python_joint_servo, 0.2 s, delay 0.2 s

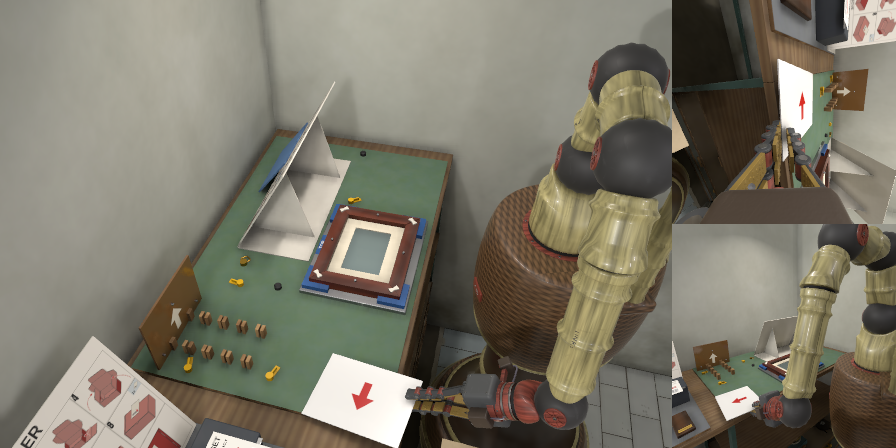R joints -68 16 63 85 -75 61 72, 407 307 35, 75 -39 -53, 47 -25 85, 7. Torso joints 299. Base. Camera 576 845 1035, -3 -72 -69, -100 7 -3
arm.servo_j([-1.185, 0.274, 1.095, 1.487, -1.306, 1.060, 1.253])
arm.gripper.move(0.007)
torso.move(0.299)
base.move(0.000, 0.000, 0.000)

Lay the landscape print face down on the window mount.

arm.servo_j([-1.133, 0.122, 1.038, 1.598, -1.296, 1.055, 1.137])
arm.gripper.move(0.000)
